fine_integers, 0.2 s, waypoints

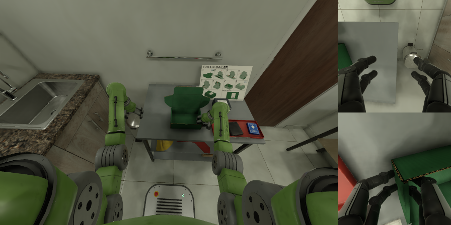R 587 -222 831, 20 20 -96, 13 96 23, 4, tips 19 -5 141, 18 15 143, -18 21 145, -18 1 145. L 551 263 955, 14 -7 -99, 1 100 -7, 80, tips 19 48 147, 18 -48 147, -18 -48 146, -18 48 147. Base. Camera 109 4 1573, 61 3 -79, 5 -100 0
58729,-22250,83064,2265,29241,3274,367,1850,-504,14081,1842,1463,14269,-1842,2079,14496,-1842,132,14464,55073,26267,95544,30,29971,-1074,7970,1864,4810,14664,1842,-4760,14662,-1842,-4805,14646,-1842,4783,14661,0,0,0

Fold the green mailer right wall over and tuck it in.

58737,-22253,83085,2189,29236,3375,2566,1841,-1953,14334,1842,2839,14441,-1842,3270,14562,-1842,-1621,14536,55061,26267,95551,30,29968,-1075,7855,1819,4845,14658,1842,-4697,14653,-1842,-4857,14660,-1842,4790,14655,19,78,-1
